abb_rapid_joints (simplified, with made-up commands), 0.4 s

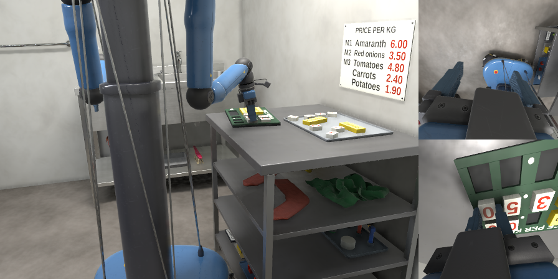R joints 32 -12 122 -8 -103 -131, 317 -399 859, 2 -18 -98, 99 11 0, 29. L joints 12 6 108 0 -114 -12, 450 293 883, 0 0 -100, 0 -100 0, 94. Torso joints 704. Base. Camera -1142 -297 1216, 95 6 -30, 5 -100 -3
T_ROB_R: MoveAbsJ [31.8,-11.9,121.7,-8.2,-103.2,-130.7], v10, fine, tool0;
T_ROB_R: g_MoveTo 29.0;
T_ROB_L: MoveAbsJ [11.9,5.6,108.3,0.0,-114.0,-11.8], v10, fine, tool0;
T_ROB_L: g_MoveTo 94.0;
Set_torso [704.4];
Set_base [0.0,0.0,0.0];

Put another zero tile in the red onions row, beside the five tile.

T_ROB_R: MoveAbsJ [31.7,-12.0,121.2,-8.2,-102.7,-130.5], v10, fine, tool0;
T_ROB_R: g_MoveTo 39.0;
Set_base [-0.1,0.0,0.0];
